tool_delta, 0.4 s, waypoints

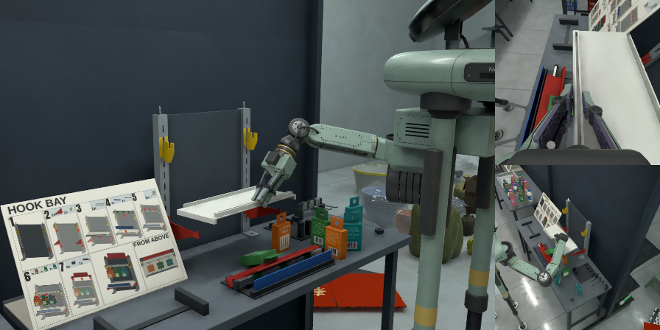R 38 375 1401, -48 74 -48, -73 -2 69, 16. Base. Camera 575, 0 19 98, 100 0 0

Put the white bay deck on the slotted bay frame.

R480564507493500504485 B500500500
